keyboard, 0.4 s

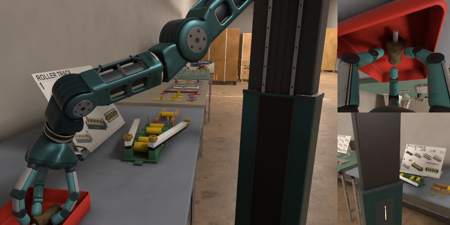R -248 317 474, -16 93 -34, 58 -19 -79, 46, tips 0 -31 152, 27 16 152, -27 16 153. Base. Camera 349, 0 23 97, 100 0 0

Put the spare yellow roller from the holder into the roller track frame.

> r6
